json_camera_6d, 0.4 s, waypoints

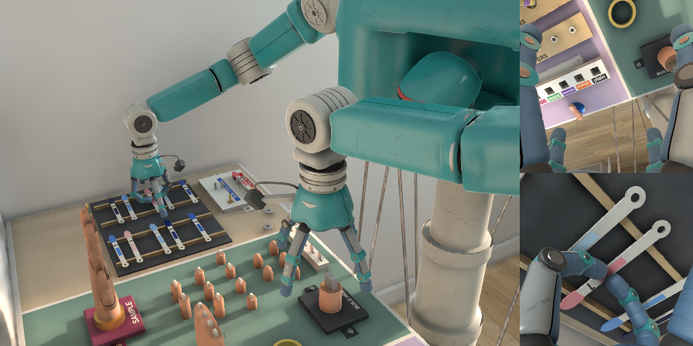R -261 68 1288, 5 89 46, -90 24 -37, 5, tips 0 -9 112, 96 0 108, 0 9 112, -96 0 109. L 85 123 728, 4 88 47, -72 -30 62, 126, tips 0 73 123, 73 0 123, 0 -73 123, -73 0 123. Base. Camera 666, -4 -88 -47
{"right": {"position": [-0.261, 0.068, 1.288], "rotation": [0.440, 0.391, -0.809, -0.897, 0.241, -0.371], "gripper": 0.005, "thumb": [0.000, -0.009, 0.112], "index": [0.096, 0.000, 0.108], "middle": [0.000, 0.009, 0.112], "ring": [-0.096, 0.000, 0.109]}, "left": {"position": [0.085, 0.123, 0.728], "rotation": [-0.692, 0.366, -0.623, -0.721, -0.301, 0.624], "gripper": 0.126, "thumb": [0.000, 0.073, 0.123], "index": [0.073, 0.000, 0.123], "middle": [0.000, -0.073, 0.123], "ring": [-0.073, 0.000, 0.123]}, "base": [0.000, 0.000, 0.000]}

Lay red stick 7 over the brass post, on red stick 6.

{"right": {"position": [-0.259, 0.055, 1.281], "rotation": [0.435, 0.393, -0.810, -0.899, 0.238, -0.367], "gripper": 0.000, "thumb": [0.000, -0.006, 0.110], "index": [0.091, 0.000, 0.112], "middle": [0.000, 0.004, 0.109], "ring": [-0.092, 0.000, 0.112]}, "left": {"position": [0.084, 0.124, 0.728], "rotation": [-0.691, 0.366, -0.623, -0.721, -0.301, 0.624], "gripper": 0.126, "thumb": [0.000, 0.073, 0.123], "index": [0.073, 0.000, 0.123], "middle": [0.000, -0.073, 0.123], "ring": [-0.073, 0.000, 0.123]}, "base": [0.000, 0.000, 0.000]}
